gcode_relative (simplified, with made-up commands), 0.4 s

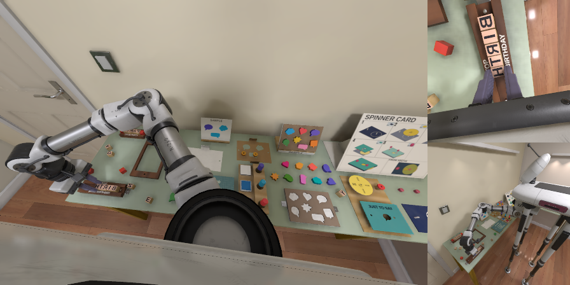R 376 504 39, 0 -15 -99, -100 -2 0, 20. Base. Head 7 54. Camera 242 8 604, 58 7 -81, 12 -99 0

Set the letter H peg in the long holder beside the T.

G91 G1 X-0.1 Y0.2 Z3.7 A-0.1 B-0.4 C0.0 S32.7
